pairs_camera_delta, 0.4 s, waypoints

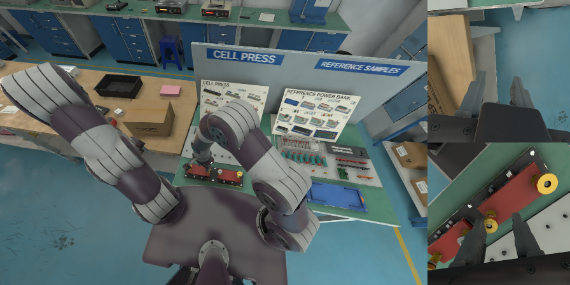R -50 125 749, 0 53 85, -78 -53 33, 39. L -349 68 721, 12 41 91, -39 86 -33, 39. Base. Camera 1639, 0 -53 -85

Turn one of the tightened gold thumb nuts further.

R: position x=-17 y=-2 z=+1 rotation rx=+0.0 ry=-27.0 rz=-43.8 | L: position x=+0 y=+0 z=+0 | base forward=+0 left=+0 turn_left=+0.0
